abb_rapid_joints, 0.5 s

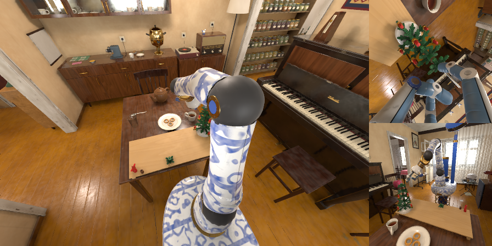R joints 16 12 20 109 -52 55 98, 528 -138 314, 27 -58 -77, 30 -71 64, 36, tips 0 28 102, 22 12 146, -22 12 147. Torso joints 514. Base. Head -18 47. Camera 16 127 778, 65 -21 -73, -31 -95 0
MoveAbsJ [16.4,11.9,19.7,108.8,-51.8,55.1,97.9], vmax, fine, tool0;
g_MoveTo 35.8;
Set_thumb [0.0,27.8,102.4];
Set_index [21.8,12.2,146.2];
Set_middle [-21.8,12.3,146.8];
Set_torso [514.3];
Set_base [0.0,0.0,0.0];
Set_head [-17.9,47.0];

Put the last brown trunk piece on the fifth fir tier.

MoveAbsJ [11.2,1.2,25.3,123.3,-46.5,46.4,92.2], vmax, fine, tool0;
Set_thumb [0.0,28.7,102.8];
Set_index [22.5,12.2,146.4];
Set_middle [-22.1,12.1,146.6];
Set_base [0.1,0.0,0.0];
